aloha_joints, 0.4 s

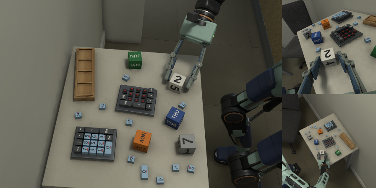R joints 74 72 41 122 24 23 41, 415 10 30, 32 76 -57, 92 -39 -1, 55. Torso joints 380. Camera 564 632 800, -4 -58 -81, -100 -3 6
[1.296, 1.252, 0.722, 2.131, 0.416, 0.399, 0.707, 0.40, 0.380]

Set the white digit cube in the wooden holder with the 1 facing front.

[1.296, 1.252, 0.722, 2.131, 0.417, 0.399, 0.708, 0.22, 0.380]
